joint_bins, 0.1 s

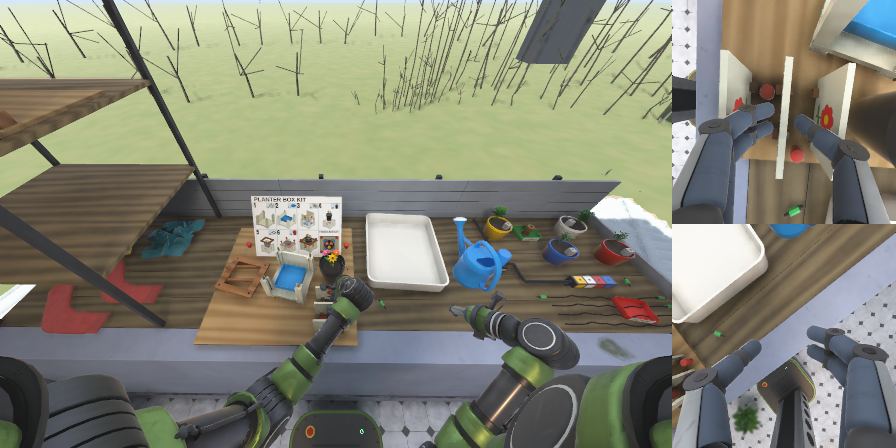R joints 48 -13 139 50 -106 91, 371 -391 255, 37 -18 -91, -55 -83 -6, 50, tips 0 -34 145, 12 33 146, -12 33 146. L joints -40 9 91 -39 -79 -148, 491 13 111, 0 35 -94, 100 -1 0, 22, tips 0 20 145, 12 -19 147, -12 -19 147. Torso joints 840. Base. Head 0 46. Camera 113 -2 928, 70 0 -72, 0 -100 0

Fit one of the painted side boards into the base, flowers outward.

128 128 128 128 128 128 101 128 128 128 128 128 128 128 128 128 128 128 128 128 128 128 44 128 128 128 128 128 128 128 128 128 128 128 128 128 128 128
